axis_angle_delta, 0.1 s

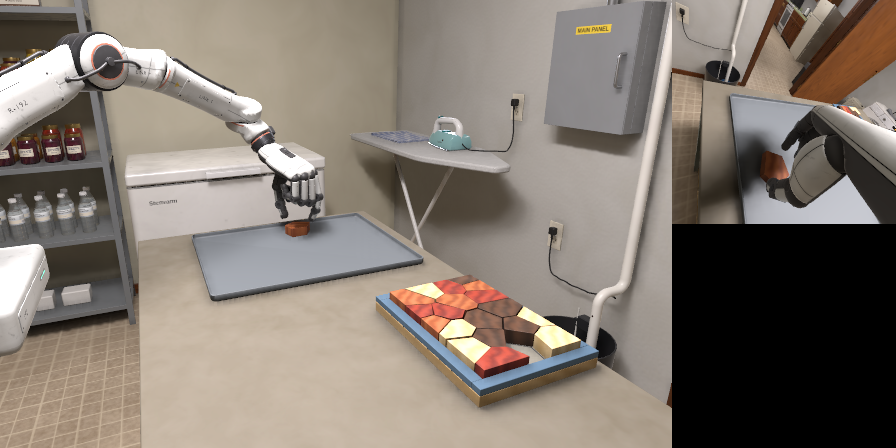R 752 344 900, 0 0 -100, 74 -67 0, 37, tips 22 26 177, 22 107 178, 9 62 105, -14 57 94, -30 56 84. Base. Camera 391 -847 1283, 35 88 -32, 93 -37 -2

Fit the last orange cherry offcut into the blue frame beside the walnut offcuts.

position: -0.1 0.0 -0.3; gripper: 3.7; thumb: 0.0 0.0 0.0; index: 0.0 0.0 0.0; middle: 0.0 0.0 -0.1; ring: 0.0 0.0 0.0; little: 0.0 0.0 0.0
base: 0.0 0.0 0.0
